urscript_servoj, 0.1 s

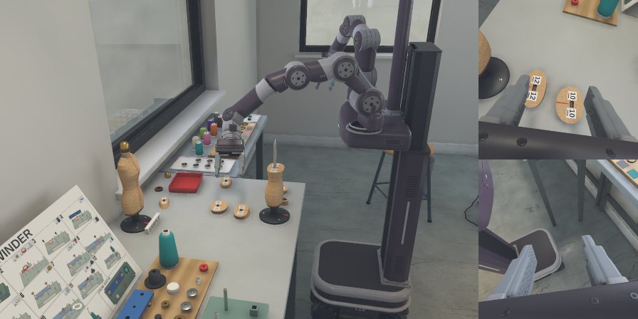R joints 70 -3 65 70 -154 -91 -153, 234 -375 223, 21 73 -65, 96 -28 -2, 60. L joints 15 39 48 43 120 -61 118, 512 484 130, -10 76 -64, 99 12 -2, 72. Torso joints 698. Base. Camera 172 1729 756, 22 -89 -41, -97 -22 -3
servoj([1.2221, -0.0608, 1.1381, 1.2249, -2.6817, -1.5960, -2.6720]) # right
rq_move(91) # right
servoj([0.2590, 0.6730, 0.8367, 0.7555, 2.0858, -1.0657, 2.0566]) # left
rq_move(59) # left
set_torso([0.698])
set_base([0.000, 0.000, 0.0000])

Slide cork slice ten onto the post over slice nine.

servoj([1.2232, -0.0605, 1.1381, 1.2249, -2.6828, -1.5969, -2.6732]) # right
servoj([0.2514, 0.8918, 0.7426, 0.6199, 2.0889, -1.0694, 2.0686]) # left
set_base([0.000, 0.000, 0.0001])
